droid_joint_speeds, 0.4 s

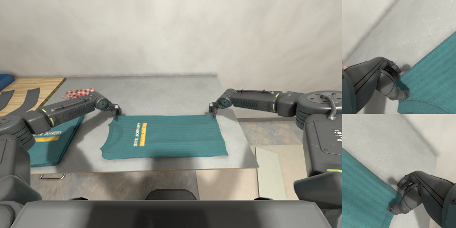R joints 87 42 -121 78 75 -39 46, 585 -269 829, -25 -1 -97, 97 3 -25, 51, tips 13 8 105, 17 71 105, 3 71 105, -11 71 103, -23 73 92. L joints 71 54 -95 78 69 -47 35, 568 342 829, -25 0 -97, -97 -3 25, 50, tips 13 -8 104, 17 -71 105, 3 -70 106, -10 -71 102, -22 -70 93. Torso joints 752. Base. Head 0 52. Camera 130 0 1415, 61 0 -79, 0 -100 0

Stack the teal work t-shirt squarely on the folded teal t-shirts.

[0.25, 0.14, -0.06, 0.29, -0.21, -0.04, 0.23, 0.37, 0.000, 0.000, 0.000, 0.000, 0.000, 0.000, 0.000, 0.000, 0.000, 0.000, 0.000, 0.000, 0.000, 0.000, 0.000, 0.12, 0.17, 0.06, 0.29, -0.14, -0.06, 0.14, 0.38, 0.000, 0.000, 0.000, 0.000, 0.000, 0.000, 0.000, 0.000, 0.000, 0.000, 0.000, 0.000, 0.000, 0.000, 0.000, 0.003, 0.000, 0.000, 0.000, 0.00, 0.00]
